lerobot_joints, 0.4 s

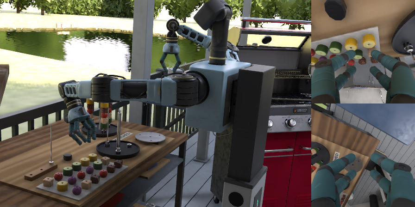R joints 122 68 -97 94 -76 112 -1, 442 -373 338, -1 0 -100, -88 -48 0, 27, tips 19 -22 131, 19 22 131, -19 22 131, -19 -22 131. L joints 86 24 -100 53 -75 110 -72, 490 225 109, -54 11 -84, -20 -98 1, 27, tips 19 22 131, 19 -22 131, -19 -22 131, -19 22 131. Torso joints 745. Base. Camera -467 1403 639, 47 -85 -24, -87 -50 6
{"right_j1.pos": 122.5, "right_j2.pos": 68.0, "right_j3.pos": -97.1, "right_j4.pos": 94.1, "right_j5.pos": -75.6, "right_j6.pos": 112.2, "right_j7.pos": -0.5, "right_grip.pos": 24, "right_thumb_x.pos": 18.6, "right_thumb_y.pos": -21.6, "right_thumb_z.pos": 131.3, "right_index_x.pos": 18.6, "right_index_y.pos": 21.6, "right_index_z.pos": 131.3, "right_middle_x.pos": -18.6, "right_middle_y.pos": 21.6, "right_middle_z.pos": 131.3, "right_ring_x.pos": -18.6, "right_ring_y.pos": -21.9, "right_ring_z.pos": 131.3, "left_j1.pos": 86.5, "left_j2.pos": 24.2, "left_j3.pos": -100.2, "left_j4.pos": 53.5, "left_j5.pos": -75.4, "left_j6.pos": 110.1, "left_j7.pos": -71.9, "left_grip.pos": 24, "left_thumb_x.pos": 18.6, "left_thumb_y.pos": 21.7, "left_thumb_z.pos": 131.5, "left_index_x.pos": 18.6, "left_index_y.pos": -21.8, "left_index_z.pos": 130.9, "left_middle_x.pos": -18.6, "left_middle_y.pos": -21.8, "left_middle_z.pos": 131.2, "left_ring_x.pos": -18.6, "left_ring_y.pos": 21.7, "left_ring_z.pos": 131.2, "t1.pos": 745.1, "forward.pos": 0.0, "left.pos": 0.0, "turn_left.pos": 0.0}

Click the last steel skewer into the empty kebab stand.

{"right_j1.pos": 122.5, "right_j2.pos": 68.1, "right_j3.pos": -97.1, "right_j4.pos": 94.2, "right_j5.pos": -75.6, "right_j6.pos": 112.1, "right_j7.pos": -0.5, "right_grip.pos": 24, "right_thumb_x.pos": 18.6, "right_thumb_y.pos": -21.8, "right_thumb_z.pos": 131.3, "right_index_x.pos": 18.6, "right_index_y.pos": 22.0, "right_index_z.pos": 131.3, "right_middle_x.pos": -18.6, "right_middle_y.pos": 22.0, "right_middle_z.pos": 131.3, "right_ring_x.pos": -18.6, "right_ring_y.pos": -22.3, "right_ring_z.pos": 131.3, "left_j1.pos": 88.9, "left_j2.pos": 22.8, "left_j3.pos": -108.5, "left_j4.pos": 55.7, "left_j5.pos": -88.2, "left_j6.pos": 105.7, "left_j7.pos": -104.6, "left_grip.pos": 25, "left_thumb_x.pos": 18.7, "left_thumb_y.pos": 21.5, "left_thumb_z.pos": 131.5, "left_index_x.pos": 18.6, "left_index_y.pos": -21.9, "left_index_z.pos": 130.9, "left_middle_x.pos": -18.6, "left_middle_y.pos": -21.1, "left_middle_z.pos": 131.2, "left_ring_x.pos": -18.6, "left_ring_y.pos": 21.1, "left_ring_z.pos": 131.2, "t1.pos": 745.7, "forward.pos": -0.1, "left.pos": 0.1, "turn_left.pos": 0.0}
